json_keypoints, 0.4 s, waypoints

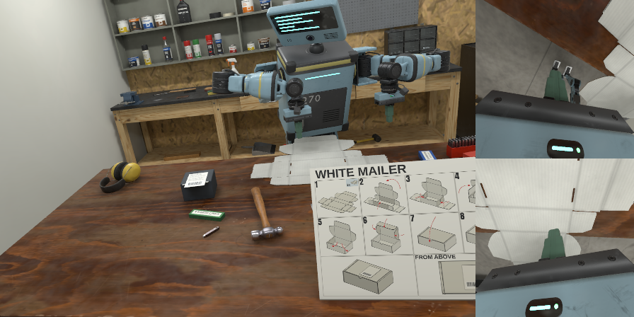R 400 -198 111, -1 0 -100, 0 -100 0, 0. L 406 201 112, 1 0 -100, 1 -100 0, 0. Base. Camera 1854 -549 633, -93 5 -37, 11 98 -15
{"right": {"points": [400.7, -198.1, 230.6, 399.7, -187.7, 110.7, 399.7, -207.7, 110.6]}, "left": {"points": [404.4, 202.0, 232.2, 405.8, 191.5, 112.3, 405.6, 211.5, 112.2]}, "base": [0.0, 0.0, 0.000]}

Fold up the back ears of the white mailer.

{"right": {"points": [401.2, -199.7, 230.3, 400.1, -189.0, 110.3, 400.1, -209.2, 110.2]}, "left": {"points": [404.8, 201.1, 232.4, 406.0, 190.6, 112.4, 405.9, 210.6, 112.4]}, "base": [7.5, -11.2, -0.168]}
